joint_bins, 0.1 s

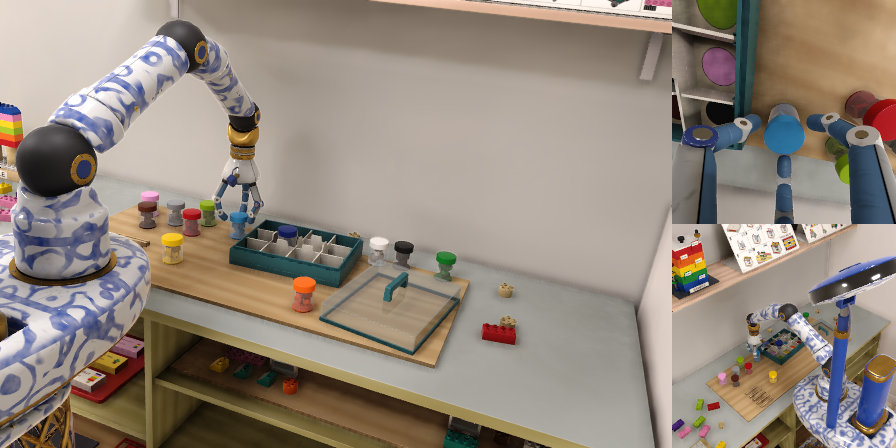R joints 3 57 5 72 -5 52 -72, 637 5 70, 0 1 -100, 25 97 1, 58, tips 0 -37 146, 32 19 146, -32 19 146. Torso joints 576. Base. Camera -629 -697 625, 88 31 -36, 36 -93 10

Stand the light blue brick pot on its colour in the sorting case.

128 128 128 128 128 128 128 105 128 128 128 128 128 128 128 128 128 128 128 128 128
